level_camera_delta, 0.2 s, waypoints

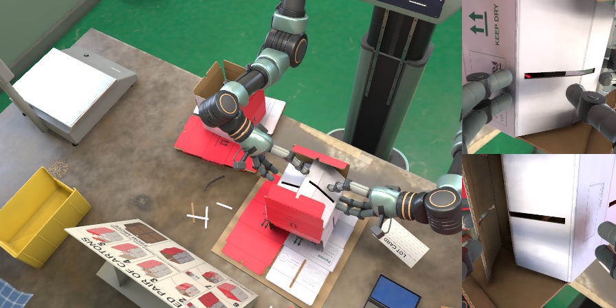R 29 926 496, 62 70 -34, -62 71 33, 104, tips 0 -61 145, 12 60 146, -12 60 146. L 148 935 427, -78 47 40, -42 -88 22, 48, tips 0 33 145, 12 -32 147, -12 -32 146. Base. Camera 1151, -10 85 51, 99 12 0

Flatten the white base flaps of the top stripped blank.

R501502499500500500501t500501500i500500500m500500500 L500500500500500500499t500500500i500500500
